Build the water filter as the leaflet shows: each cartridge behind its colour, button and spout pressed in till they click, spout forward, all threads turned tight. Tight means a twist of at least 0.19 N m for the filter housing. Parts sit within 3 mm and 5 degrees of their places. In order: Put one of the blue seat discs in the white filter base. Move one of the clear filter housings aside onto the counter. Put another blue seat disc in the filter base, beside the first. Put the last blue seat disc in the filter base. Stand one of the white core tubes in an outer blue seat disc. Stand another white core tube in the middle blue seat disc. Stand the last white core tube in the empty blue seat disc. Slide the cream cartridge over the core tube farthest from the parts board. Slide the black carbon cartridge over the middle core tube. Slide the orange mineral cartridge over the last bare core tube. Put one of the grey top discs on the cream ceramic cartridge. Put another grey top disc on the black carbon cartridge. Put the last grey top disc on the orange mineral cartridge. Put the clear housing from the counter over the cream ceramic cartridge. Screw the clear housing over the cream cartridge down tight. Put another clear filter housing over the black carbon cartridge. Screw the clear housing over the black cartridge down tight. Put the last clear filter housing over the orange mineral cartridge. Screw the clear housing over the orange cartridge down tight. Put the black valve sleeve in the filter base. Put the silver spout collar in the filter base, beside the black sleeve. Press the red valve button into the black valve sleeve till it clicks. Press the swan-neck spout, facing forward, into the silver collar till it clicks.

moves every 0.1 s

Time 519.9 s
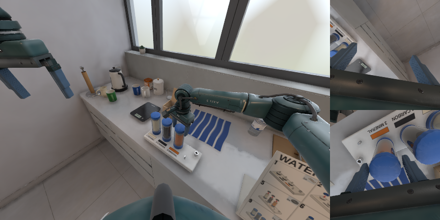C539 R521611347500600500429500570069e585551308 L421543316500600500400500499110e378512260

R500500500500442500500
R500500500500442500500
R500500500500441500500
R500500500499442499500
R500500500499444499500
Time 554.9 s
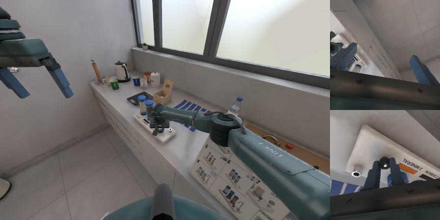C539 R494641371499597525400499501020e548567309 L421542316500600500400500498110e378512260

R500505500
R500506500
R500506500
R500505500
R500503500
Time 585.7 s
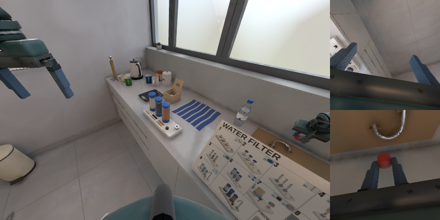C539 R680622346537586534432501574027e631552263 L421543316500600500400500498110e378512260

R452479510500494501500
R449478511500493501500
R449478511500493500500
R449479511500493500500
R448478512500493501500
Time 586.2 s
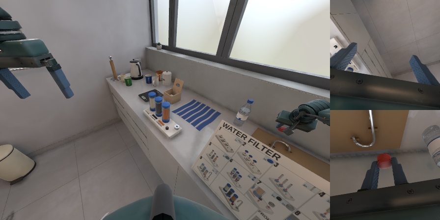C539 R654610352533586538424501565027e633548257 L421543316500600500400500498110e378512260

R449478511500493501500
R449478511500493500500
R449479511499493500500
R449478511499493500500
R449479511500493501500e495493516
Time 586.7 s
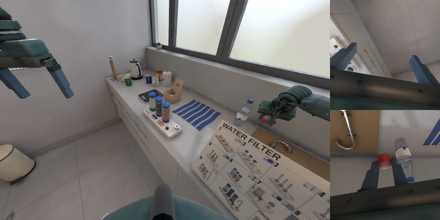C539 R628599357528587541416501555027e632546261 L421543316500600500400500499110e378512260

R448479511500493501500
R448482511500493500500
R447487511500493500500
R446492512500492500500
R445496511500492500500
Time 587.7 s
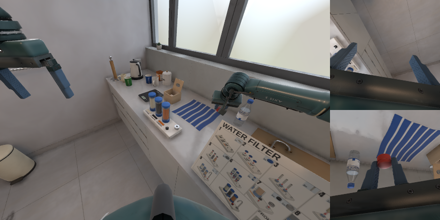C539 R571592369515587547405500531027e616543287 L421543316500600500400500499110e378512260

R448511510500493500500
R450518510500493500500
R452524510501493500500
R452528509501493500500
R452529509500493500500
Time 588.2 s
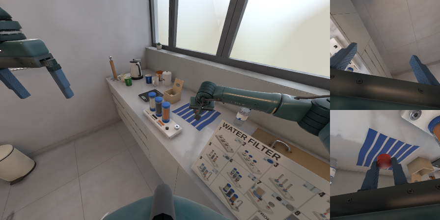C539 R545603374510587549402500519027e601548300 L421543316500600500400500499110e378512260

R453530509500493500500
R453530509500494501500
R453530509501494501500
R454529509501494500500
R454530509500493500500
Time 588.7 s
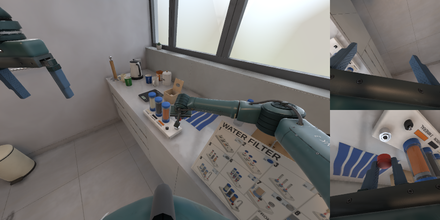C539 R521619379504587550400500508027e582556309 L421543316500600500400500499110e378512260

R456530508500493500500
R463529507500495500500
R471526505501496500500
R482519504
R491513502
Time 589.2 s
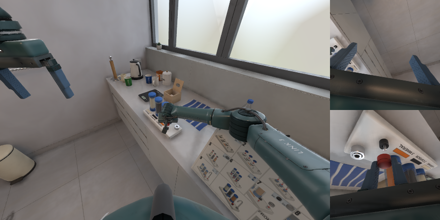C539 R506631381501587550400500501027e564564310 L421543316500600500400500499110e378512260

R498506501500499501500
hold
hold
R499500500
hold
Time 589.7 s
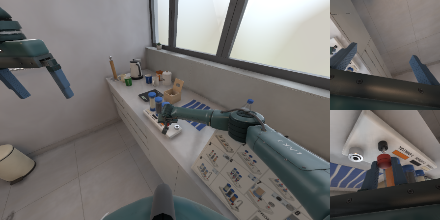C539 R505633382500587550400500500027e563565310 L421543316500600500400500499110e378512260

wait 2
R500501500
R500502501
R499503501
R499504500499500500500
R499505500
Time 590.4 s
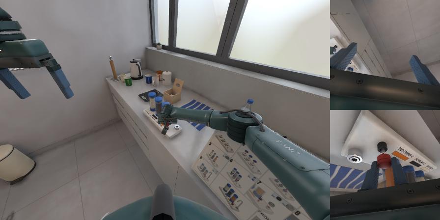C539 R505634382500587550400500500027e562565310 L421543316500600500400500498110e378512260

R500506500
R500506500
R500506500
R500505500
R500505500
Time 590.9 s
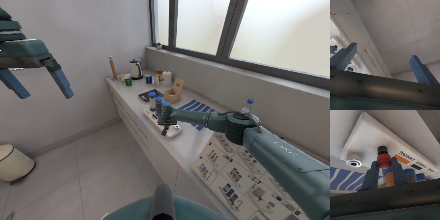C539 R505637382500587549400500500027e561567310 L421543316500600500400500498110e378512260

R500505500
R500505500
R500504500
hold
R500502500
hold
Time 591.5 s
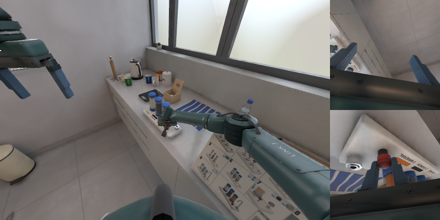C539 R505639382500587550400500500027e560568309 L421543316500600500400500499110e378512260

hold
R500503500
R500504500
R500505500
R500507500
R500509500
R500511500
R500500500
hold
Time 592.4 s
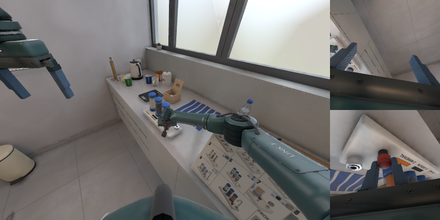C539 R505639382500587550400500500027e560568310 L421543316500600500400500499110e378512260

hold
hold
hold
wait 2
R500498500
R500497500
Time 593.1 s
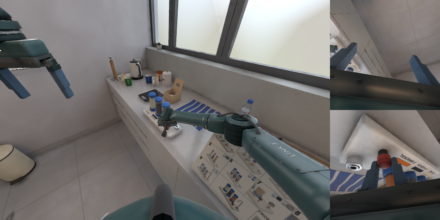C539 R505639382500587549400500500027e560568309 L421543316500600500400500499110e378512260

hold
R500496500
hold
hold
R500499500
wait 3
R500500500
hold
hold
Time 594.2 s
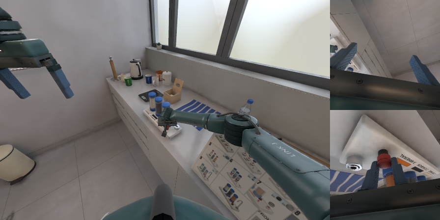C539 R505639382500587549400500500027e560568309 L421543316500600500400500499110e378512260

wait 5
R500500500500500500514
hold
hold
hold
R500500500
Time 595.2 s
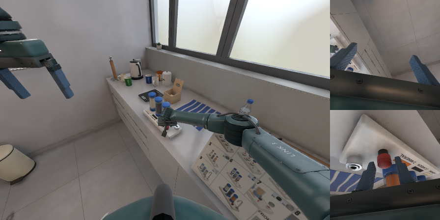C539 R505639382500587549400500500041e560568309 L421543316500600500400500498110e378512260

R501494499
R503486499500501500500
R510477497499502500500
R518471495498503500500
R529467492497505500500
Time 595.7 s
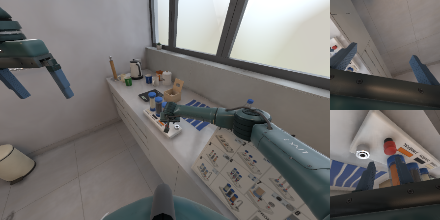C539 R510629380501588548400499503041e566563310 L421543316500600500400500499110e378512260

R537466489496507500500
R544467488495508500500
R546468487495508501489
R548470487495508501500
R547470486495509501500
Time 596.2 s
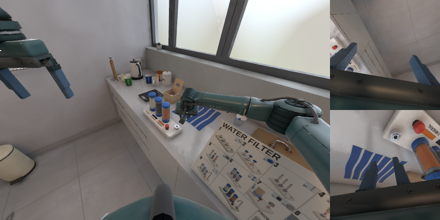C539 R533612374506591541401499517029e587553307 L421543316500600500400500499110e378512260

R548469486495509501500
R548469486495509501500
R548473486494509501500
R549477486494509501500
R551484486495509501500
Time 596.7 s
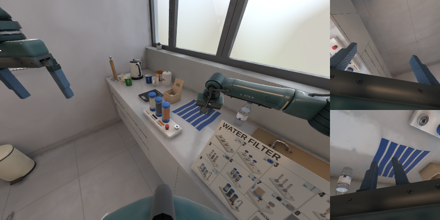C539 R558598366510594531405499532030e605546298 L421543316500600500400500499110e378512260

R552492485495509501500
R554500484494510502500
R555505484494510502500
R555508483495510502500
R555509483495510502500
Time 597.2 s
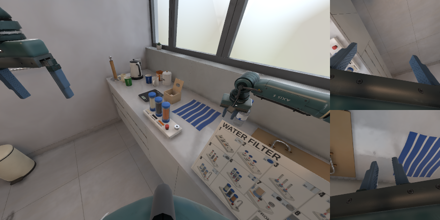C539 R583598359511597522412499547030e619545284 L421543316500600500400500499110e378512260

R554509484495510503500
R553510484495510503500
R553513484495510503500
R552517484495509503500
R551521485496509503500
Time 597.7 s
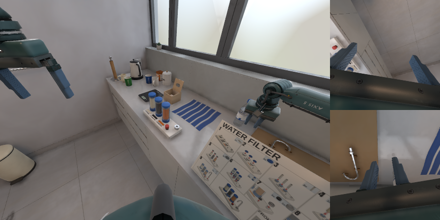C539 R613606350507599511422499563030e627547272 L421543316500600500400500499110e378512260

R550524486496509503500
R549525486496509503500
R548525486497509503500
R548526485497509503500
R547526486497509503500
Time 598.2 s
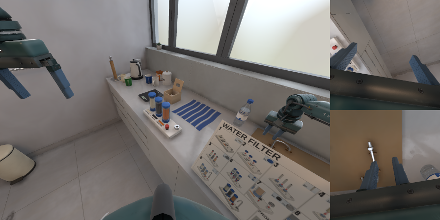C539 R639619342502600503433499575030e629550267 L421543316500600500400500499110e378512260

R540525488497507502500
R532523491498506502500
R521519494499504501500
R511513497
R504507499
